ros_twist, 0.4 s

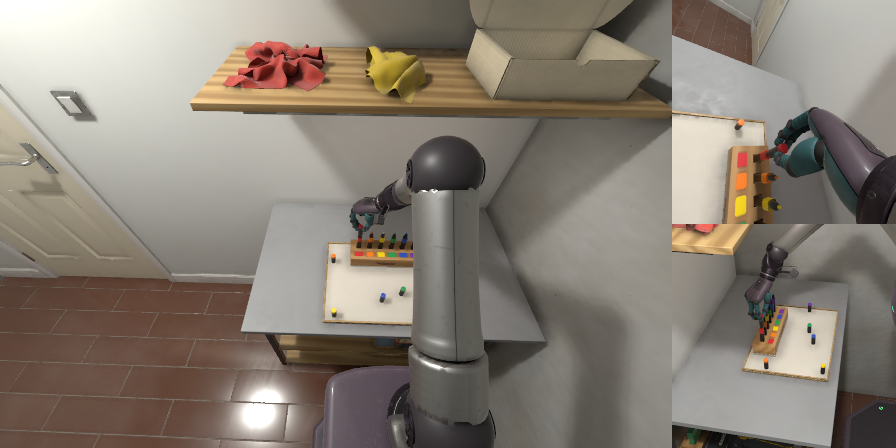R 610 89 173, 0 0 -100, 50 87 0, 8, tips 15 36 124, 24 57 125, 6 59 125, -10 43 56, -22 42 51. Base. Camera 21 156 868, 65 2 -76, 3 -100 0

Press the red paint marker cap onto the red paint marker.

twist: {linear: {x: 0.001, y: 0.000, z: -0.038}, angular: {x: 0.00, y: 0.00, z: 0.00}}
gripper: {position: 0.000}
thumb: {thumb_x: 0.000, thumb_y: 0.000, thumb_z: 0.000}
index: {index_x: 0.000, index_y: 0.000, index_z: 0.000}
middle: {middle_x: 0.000, middle_y: 0.000, middle_z: 0.000}
ring: {ring_x: 0.000, ring_y: 0.000, ring_z: 0.000}
little: {little_x: 0.000, little_y: 0.000, little_z: 0.000}
cmd_vel: {linear: {x: 0.000, y: 0.000}, angular: {z: 0.000}}
